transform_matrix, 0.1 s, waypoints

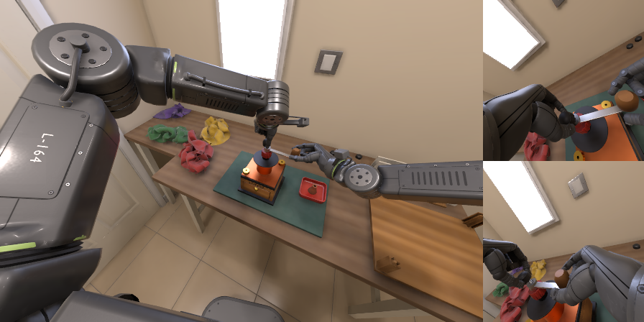R 545 -85 229, 22 91 -36, 97 -24 0, 18, tips 13 18 104, 13 61 105, 5 36 62, -8 34 56, -18 33 50. L 564 4 246, 0 0 -100, -99 -11 0, 11, tips 13 -23 104, 12 -56 105, 6 -38 53, -8 -36 47, -18 -35 43. Base. Camera 135 13 576, 70 13 -70, 18 -98 0
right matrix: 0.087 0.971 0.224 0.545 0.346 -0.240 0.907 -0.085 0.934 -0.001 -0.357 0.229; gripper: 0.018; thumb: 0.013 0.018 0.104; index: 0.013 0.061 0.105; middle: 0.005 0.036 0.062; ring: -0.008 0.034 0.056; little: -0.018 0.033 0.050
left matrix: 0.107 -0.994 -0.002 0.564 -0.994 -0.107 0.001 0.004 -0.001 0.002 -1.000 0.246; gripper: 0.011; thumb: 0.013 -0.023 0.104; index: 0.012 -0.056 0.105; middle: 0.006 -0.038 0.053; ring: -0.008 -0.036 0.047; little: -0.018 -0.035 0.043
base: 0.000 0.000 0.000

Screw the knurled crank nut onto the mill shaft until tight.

right matrix: 0.088 0.971 0.222 0.545 0.346 -0.239 0.907 -0.084 0.934 -0.003 -0.357 0.229; middle: 0.006 0.037 0.061; ring: -0.008 0.034 0.055
left matrix: 0.107 -0.994 -0.002 0.564 -0.994 -0.107 0.002 0.004 -0.002 0.002 -1.000 0.246; gripper: 0.000; thumb: 0.013 -0.036 0.101; index: 0.015 -0.043 0.101; middle: 0.006 -0.037 0.054
